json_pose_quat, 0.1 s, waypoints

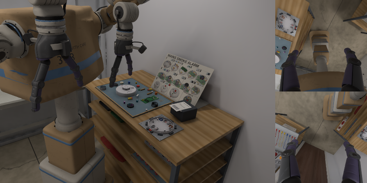R 291 -290 464, 0 0 -100, 0 100 0, 126, tips 0 -74 146, 0 74 147. L 294 14 396, -3 -5 -100, 3 -100 5, 126, tips 0 75 146, 0 -74 147. Base. Camera 657 -624 707, -37 81 -45, 90 44 5
{"right": {"position": [0.291, -0.290, 0.464], "rotation": [0.001, -0.001, -1.000, -0.001], "gripper": 0.126, "thumb": [0.000, -0.074, 0.146], "index": [0.000, 0.074, 0.147]}, "left": {"position": [0.294, 0.014, 0.396], "rotation": [0.026, 0.999, 0.015, -0.014], "gripper": 0.126, "thumb": [0.000, 0.075, 0.146], "index": [0.000, -0.074, 0.147]}, "base": [0.000, 0.000, 0.000]}

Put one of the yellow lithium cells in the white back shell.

{"left": {"position": [0.305, 0.019, 0.390], "rotation": [0.054, 0.998, 0.035, -0.023]}, "base": [0.000, -0.001, 0.001]}
